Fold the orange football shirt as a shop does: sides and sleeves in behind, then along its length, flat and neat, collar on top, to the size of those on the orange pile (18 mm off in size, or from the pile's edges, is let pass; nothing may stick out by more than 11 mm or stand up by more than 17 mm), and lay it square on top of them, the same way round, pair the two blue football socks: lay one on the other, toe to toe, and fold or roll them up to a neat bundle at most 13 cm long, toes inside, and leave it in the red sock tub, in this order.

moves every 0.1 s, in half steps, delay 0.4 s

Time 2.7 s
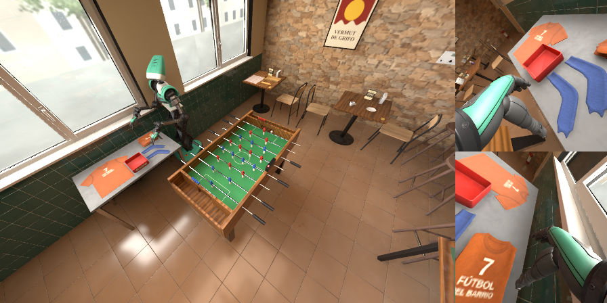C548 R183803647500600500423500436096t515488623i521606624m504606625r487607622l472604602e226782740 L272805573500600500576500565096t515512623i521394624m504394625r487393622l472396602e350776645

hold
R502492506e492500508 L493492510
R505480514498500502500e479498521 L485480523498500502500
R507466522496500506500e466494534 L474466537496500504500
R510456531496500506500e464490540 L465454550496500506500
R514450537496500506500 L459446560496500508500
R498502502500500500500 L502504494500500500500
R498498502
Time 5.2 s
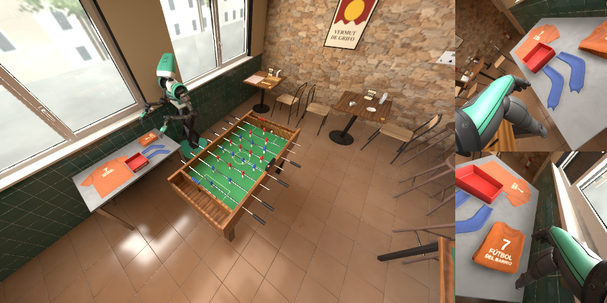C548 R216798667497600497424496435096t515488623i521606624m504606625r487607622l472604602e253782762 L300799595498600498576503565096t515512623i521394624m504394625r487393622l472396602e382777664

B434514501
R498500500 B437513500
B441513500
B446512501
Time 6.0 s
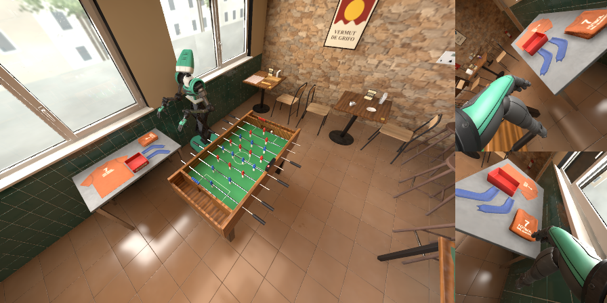C548 R266798693497600497424496435096t515488623i521606624m504606625r487607622l472604602e302782788 L350799622497600498576504565096t515512623i521394624m504394625r487393622l472396602e432777690

B483504500
B491502500
B497501503
B499501508
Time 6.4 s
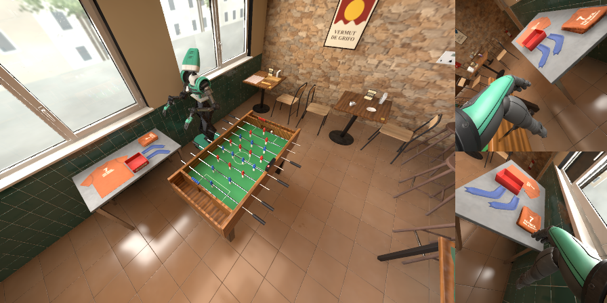C548 R280797700497600497424496435096t515488623i521606624m504606625r487607622l472604602e316782795 L364799629497600498576504565096t515512623i521394624m504394625r487393622l472396602e445777697

B497503516
B494505524
B492506531
B490507538
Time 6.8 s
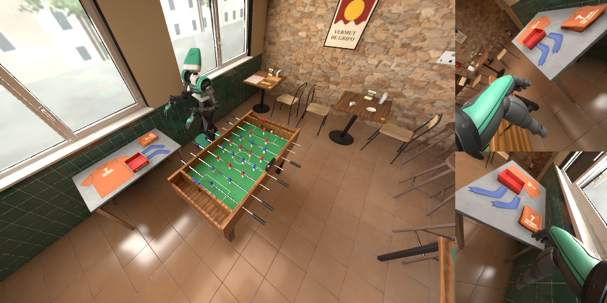C548 R282798700497600497425496434096t515488623i521606624m504606625r487607622l472604602e318782795 L367799629497600498575503566096t515512623i521394624m504394625r487393622l472396602e448777699

B488508545
B487509551
B486509557
B485510563
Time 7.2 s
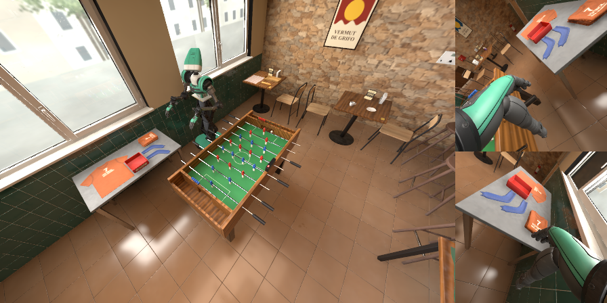C548 R293798691497600497431496428096t515488623i521606624m504606625r487607622l472604602e319782790 L383799629498600498569503572096t515512623i521394624m504394625r487393622l472396602e458777705

B484512568
B482513572
B481513576
B480513579
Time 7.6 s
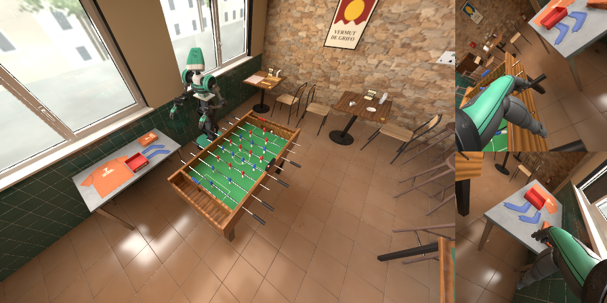C548 R313798678498600497444496417096t515488623i521606624m504606625r487607622l472604602e323782780 L413799631498600497556503583096t515512623i521394624m504394625r487393622l472396602e474777719

B480513581
B479514583
B479514585
B479514585
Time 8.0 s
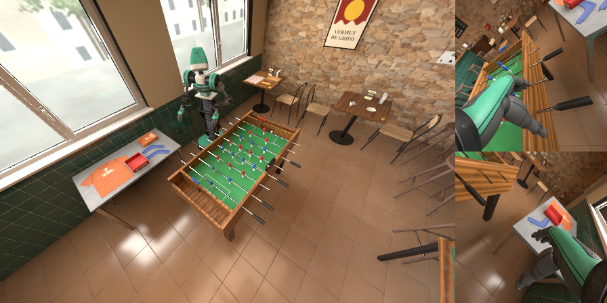C548 R340798667499600496461496408096t515488623i521606624m504606625r487607622l472604602e329781770 L447799641499600497539503592096t515512623i521394624m504394625r487393622l472396602e488777735

B479514585
B479514584
B479514582
B480514579
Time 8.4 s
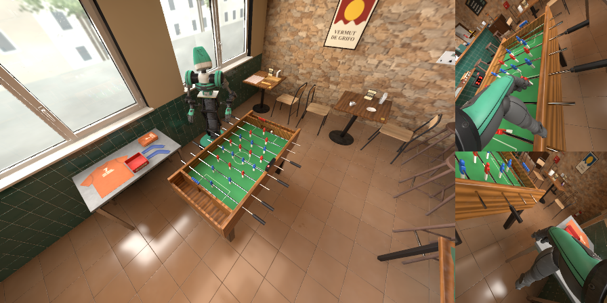C548 R381798661500600496488496401096t515488623i521606624m504606625r487607622l472604602e343781756 L491799666499600497512503599096t515512623i521394624m504394625r487393622l472396602e505777772

B481513577
B482512573
B483512569
B484511564
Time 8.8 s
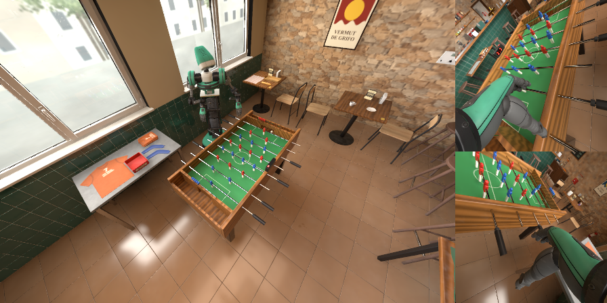C548 R417798666501600496512496401096t515488623i521606624m504606625r487607622l472604602e358781748 L523799697500600497487503599096t515512623i521394624m504394625r487393622l472396602e511777803

B485510559
B487509552
B489508546
B490507540
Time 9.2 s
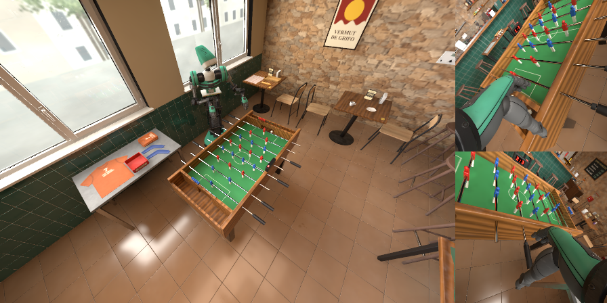C548 R446798676501600496533496406096t515488623i521606624m504606625r487607622l472604602e371781745 L543799729501600497467503594096t515512623i521394624m504394625r487393622l472396602e509777830

B492506533
B494505525
B496503518
B498502511
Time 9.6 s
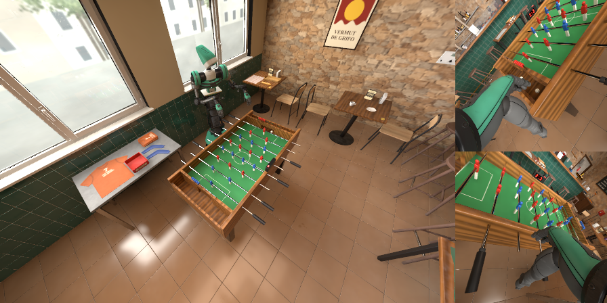C548 R464798687502600497546496411096t515488623i521606624m504606625r487607622l472604602e380781744 L553799753501600497454504589096t515512623i521394624m504394625r487393622l472396602e505777848

B499501505
B500503506
B502507514
B503511524
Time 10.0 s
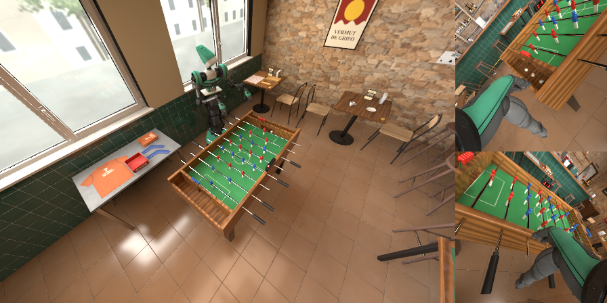C548 R472798692502600497551496414096t515488623i521606624m504606625r487607622l472604602e384782744 L556799763502600497449504586096t515512623i521394624m504394625r487393622l472396602e502777855

B503515533
L506502502 B503519542
B504522550
B504525556
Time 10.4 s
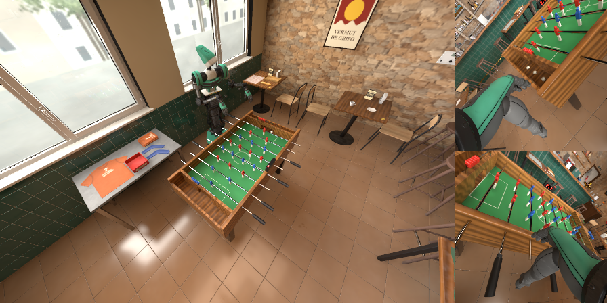C548 R476798694503600497553496416096t515488623i521606624m504606625r487607622l472604602e386782743 L558799767502600497446503584096t515512623i521394624m504394625r487393622l472396602e503777857

B504528562
B505531569
B505533574
B505535577
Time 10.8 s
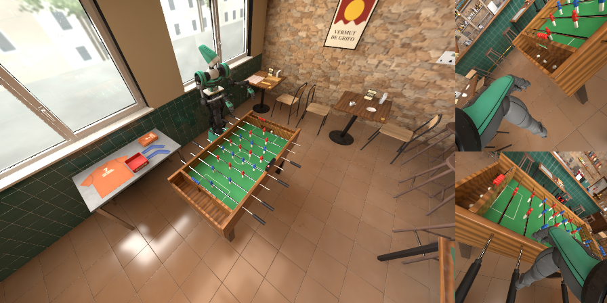C548 R502798707503600497566496425096t515488623i521606624m504606625r487607622l472604602e406782742 L572799792502600498434503575096t515512623i521394624m504394625r487393622l472396602e503777873

B505536580
B506537582
B506537583
B505537583
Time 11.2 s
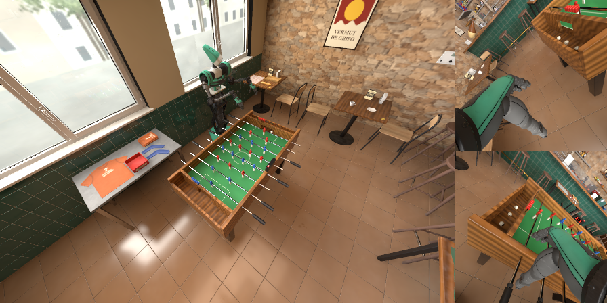C548 R530798728503600498579496438096t515488623i521606624m504606625r487607622l472604602e426782744 L583799824503600498421503561096t515512623i521394624m504394625r487393622l472396602e500777888

B505537583
B505536580
B505534577
B505532573
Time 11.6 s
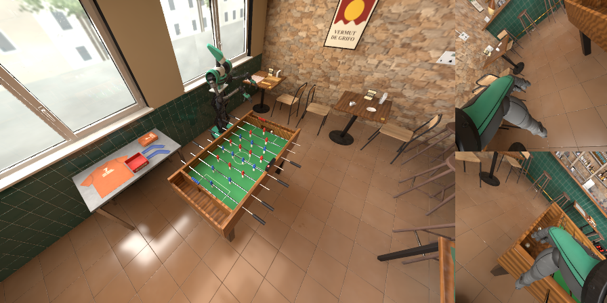C548 R563798767503600499592496462096t515488623i521606624m504606625r487607622l472604602e461781756 L588799875503600499407503538096t515512623i521394624m504394625r487393622l472396602e489777916

B505530568
B505528562
B504525555
B504521548
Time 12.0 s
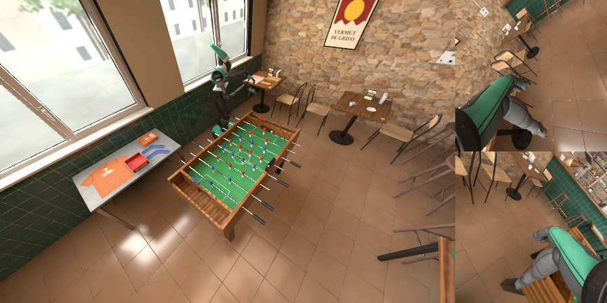C548 R579798802504600499598496482096t515488623i521606624m504606625r487607622l472604602e480781768 L582799912503600499402503518096t515512623i521394624m504394625r487393622l472396602e479777930

B503518540
B503514532
B502510523
B502506514
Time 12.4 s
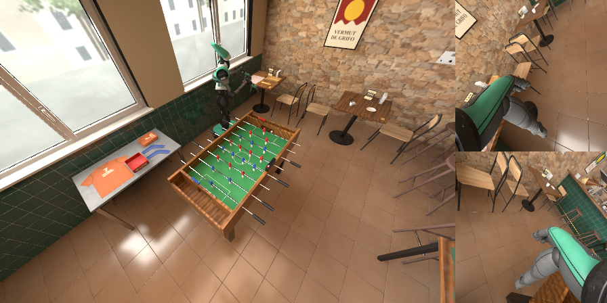C548 R588798837504600500600496501096t515488623i521606624m504606625r487607622l472604602e500781787 L569799946503600500400503498096t515512623i521394624m504394625r487393622l472396602e462777945

hold
hold
hold
hold
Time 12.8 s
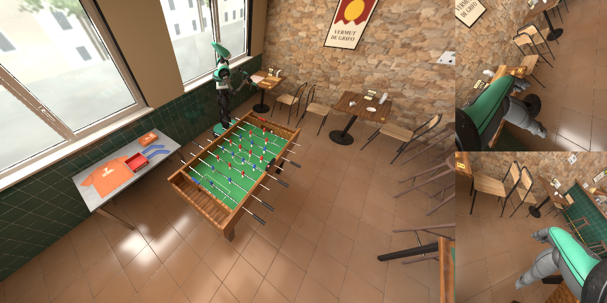C548 R590798851504600500600496509096t515488623i521606624m504606625r487607622l472604602e505781794 L563799958503600500400503491096t515512623i521394624m504394625r487393622l472396602e456777949

hold
hold
hold
hold
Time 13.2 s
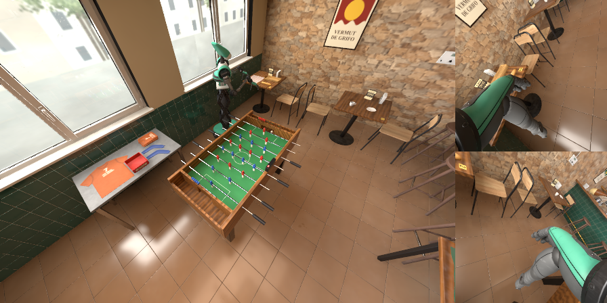C548 R590798850504600501600496509096t515488623i521606624m504606625r487607622l472604602e505782794 L563799957503600500400503491096t515512623i521394624m504394625r487393622l472396602e456777949

hold
hold
B501500499
B504501498
B507501497
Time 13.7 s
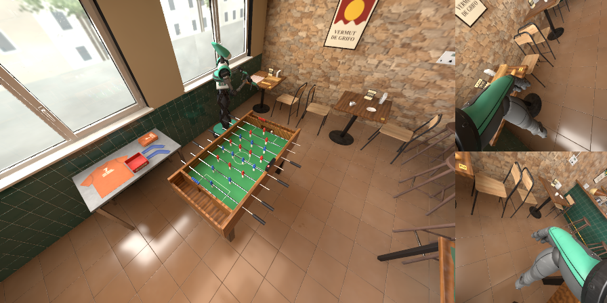C548 R590798851504600501600496509096t515488623i521606624m504606625r487607622l472604602e505782794 L563799957503600500400503491096t515512623i521394624m504394625r487393622l472396602e456777949

B509501496
B512501494
B514502493
B517503492
B519503490
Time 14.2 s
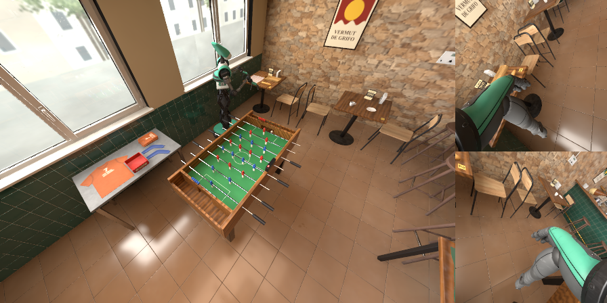C548 R591798850504600501600496508096t515488623i521606624m504606625r487607622l472604602e507782794 L565799957504600500400504492096t515512623i521394624m504394625r487393622l472396602e460777950

B521503489
B523503488
B526503487
B529504486
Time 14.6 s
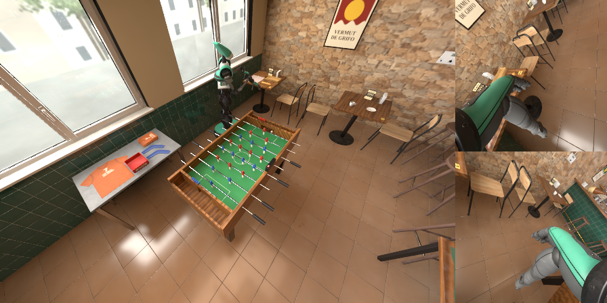C548 R598798849504600501600496506096t515488623i521606624m504606625r487607622l472604602e513782795 L574799956503600500400504494096t515512623i521394624m504394625r487393622l472396602e469777951

B531504485
B532504484
B534504483
B536505482
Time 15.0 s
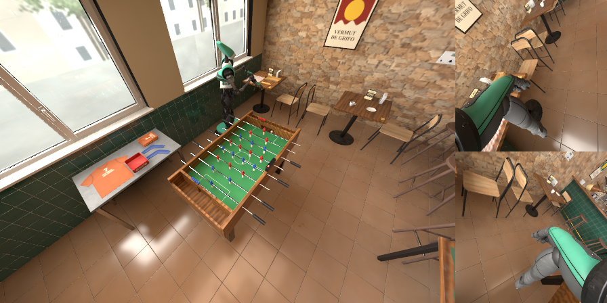C548 R606798847504600500600496503096t515488623i521606624m504606625r487607622l472604602e518782795 L586799955503600500400503497096t515512623i521394624m504394625r487393622l472396602e479777953

B538505481
B539505480
B541505479
B542506479
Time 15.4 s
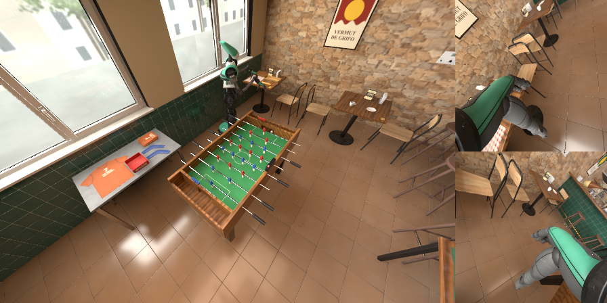C548 R621798842504600500600496497096t515488623i521606624m504606625r487607622l472604602e532782796 L606799952503600500400503502096t515512623i521394624m504394625r487393622l472396602e503777956

B543506479
B544506478
B546505477
B547506476
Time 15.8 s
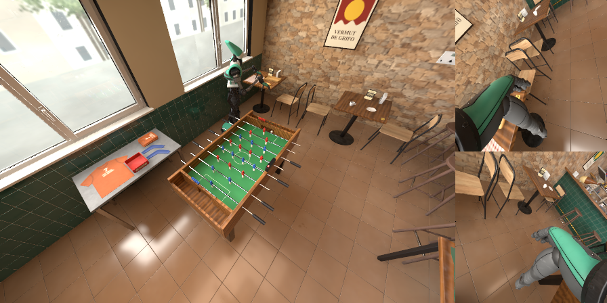C548 R637798837504600500600496491096t515488623i521606624m504606625r487607622l472604602e546782796 L629799947503600500400503508096t515512623i521394624m504394625r487393622l472396602e526777957

B547506476
B548506476
B548506476
B548506476
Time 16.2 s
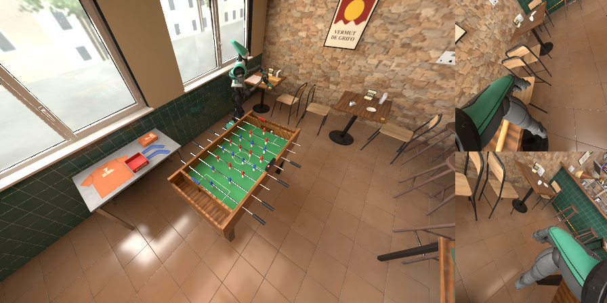C548 R652798831504600500599496486096t515488623i521606624m504606625r487607622l472604602e557782795 L650799941503600499401503514096t515512623i521394624m504394625r487393622l472396602e545777957

B548506476
B549506476
B549506476
B549506476
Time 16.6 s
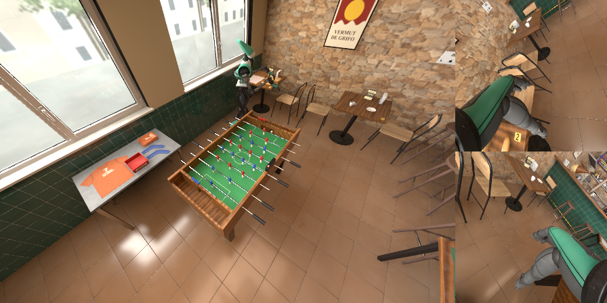C548 R672798820504600499597496478096t515488623i521606624m504606625r487607622l472604602e576782792 L680799930503600499403503522096t515512623i521394624m504394625r487393622l472396602e579777955

B548506476
B547506476
B546506476
B546506477
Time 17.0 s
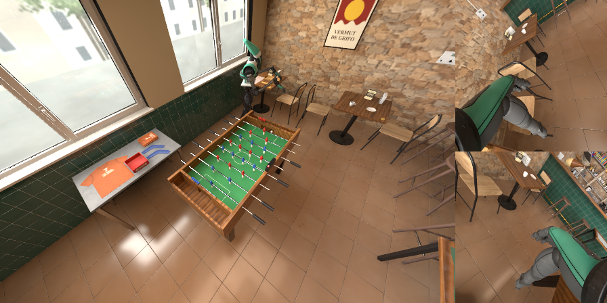C548 R690798810504600499596496471096t515488623i521606624m504606625r487607622l472604602e592782788 L705799919503600499404503529096t515512623i521394624m504394625r487393622l472396602e607777950

B545506478
B544505478
B543505478
B542505479
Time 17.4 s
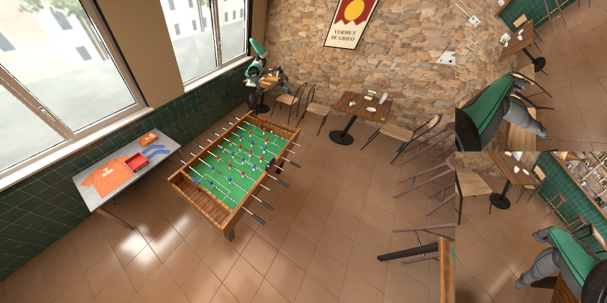C548 R706798798504600499593496464096t515488623i521606624m504606625r487607622l472604602e607782784 L729799906503600499407503536096t515512623i521394624m504394625r487393622l472396602e633777944

B540505480
B538505481
B537505482
B535505482
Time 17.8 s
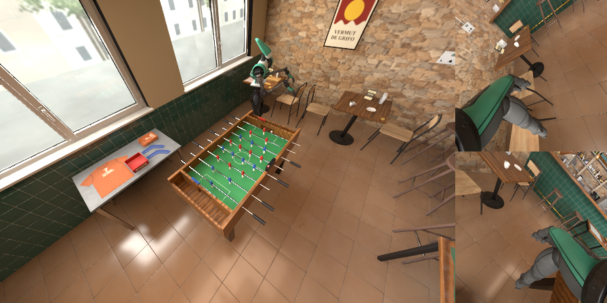C548 R720798786504600499591496458096t515488623i521606624m504606625r487607622l472604602e620782779 L750799892503600499409503542096t515512623i521394624m504394625r487393622l472396602e657777937

B533504483
B531504484
B529504486
B527504487
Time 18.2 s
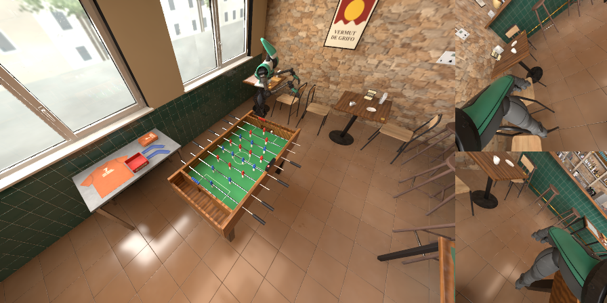C548 R731798776504600498588496453096t515488623i521606624m504606625r487607622l472604602e629782775 L766799881503600498411503546096t515512623i521394624m504394625r487393622l472396602e672777932

B525503488
B523503488
B520503490
B517503491
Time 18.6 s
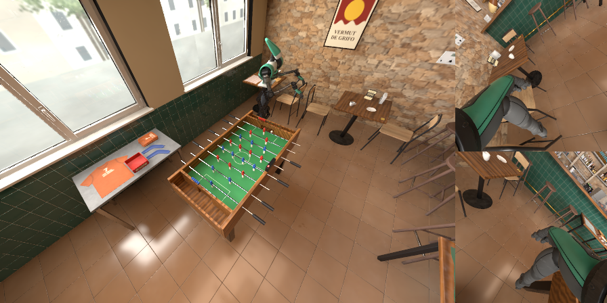C548 R741798766503600498586496449096t515488623i521606624m504606625r487607622l472604602e640782769 L782799868503600498414503551096t515512623i521394624m504394625r487393622l472396602e692777923

B515502492
B513502493
B510501495
B507501497
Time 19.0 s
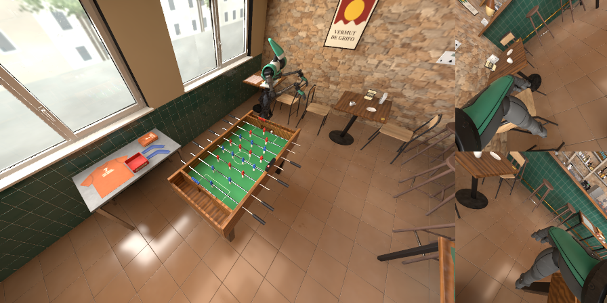C548 R747798759503600498584496446096t515488623i521606624m504606625r487607622l472604602e646782766 L791799860503600498416503554096t515512623i521394624m504394625r487393622l472396602e703777918

B505501498
hold
B502500499
B504500499
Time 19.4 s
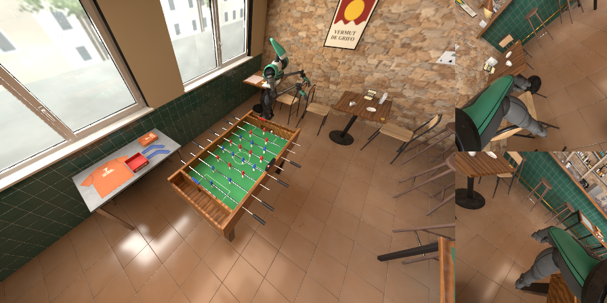C548 R750798755503600498583496445096t515488623i521606624m504606625r487607622l472604602e648782764 L796799856503600498417503555096t515512623i521394624m504394625r487393622l472396602e707777916

B507500499
B510500499
B513500498
B516500497
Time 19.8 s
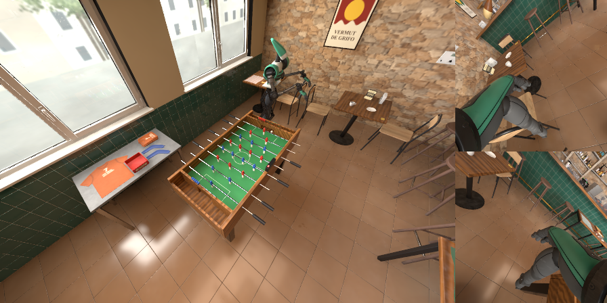C548 R751798755503600498583496444096t515488623i521606624m504606625r487607622l472604602e650782763 L797799855503600498417503556096t515512623i521394624m504394625r487393622l472396602e710777915

B519500496
B522500496
B525500496
B528500496
